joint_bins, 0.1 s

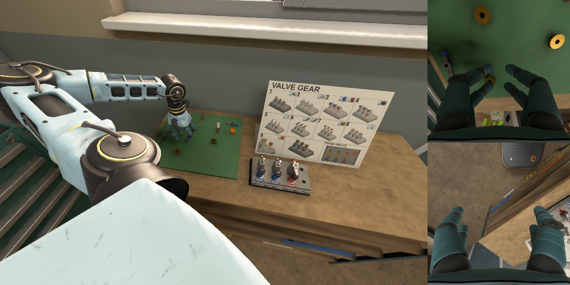R joints -6 135 22 118 -44 80 125, 376 -262 305, 0 0 -100, 0 100 0, 112, tips 19 -66 131, 19 66 131, -19 66 131, -19 -66 131. L joints 68 115 -85 122 -90 72 -47, 279 484 79, 0 -1 -100, 58 -81 1, 19, tips 19 18 131, 19 -18 131, -19 -18 131, -19 18 131. Torso joints 690. Base. Head 51 50. Camera 100 61 566, 40 50 -77, 78 -63 0

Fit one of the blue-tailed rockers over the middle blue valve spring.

128 128 128 128 128 128 128 255 128 128 128 128 128 128 128 128 128 128 128 128 131 133 120 117 130 124 110 45 128 128 128 128 128 128 128 128 128 128 128 128 128 128 128 128 128 128
